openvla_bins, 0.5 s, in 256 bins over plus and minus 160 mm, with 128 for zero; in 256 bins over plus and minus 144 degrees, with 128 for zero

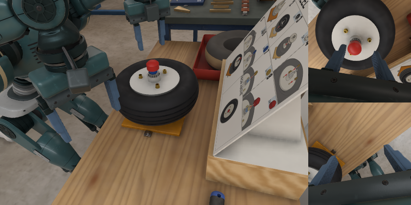R -117 30 404, 11 75 65, -73 50 -46, 97. L -8 -173 627, 10 75 65, 93 -30 21, 55. Base. Camera 529, -10 -75 -65

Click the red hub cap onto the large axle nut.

128 128 128 128 128 128 225 135 61 190 128 128 128 204 128 128 128
